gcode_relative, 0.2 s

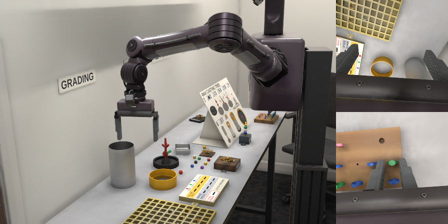R 3 -795 52, 37 -9 -93, -26 -97 -1, 24. L 484 395 273, -1 0 -100, 100 0 -1, 110. Base. Camera 134 1566 696, 20 -94 -27, -98 -20 -2

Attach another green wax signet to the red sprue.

T1 G91 G1 X3.6 Y-1.5 Z-10.1 A-0.1 B0.2 C0.0 S23.8
